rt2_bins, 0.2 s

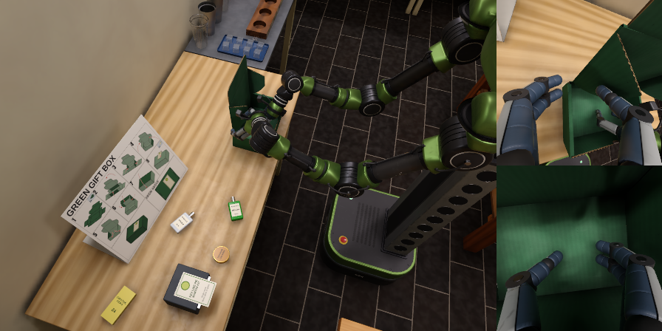R 687 -17 882, 35 -6 -93, -3 -100 5, 49, tips 0 -34 146, 12 32 147, -12 32 146. L 748 138 1021, 61 -31 -73, -13 -95 30, 50, tips 0 34 145, 12 -33 147, -12 -33 147. Base. Camera 492 935 2089, 14 -51 -85, -95 -30 3

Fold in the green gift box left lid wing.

0 128 128 128 128 128 128 127 128 127 128 128 128 128 128 128 128 117 142 129 126 141 136 153 128 128 128 128 128 128 128 128 128 128 128 128
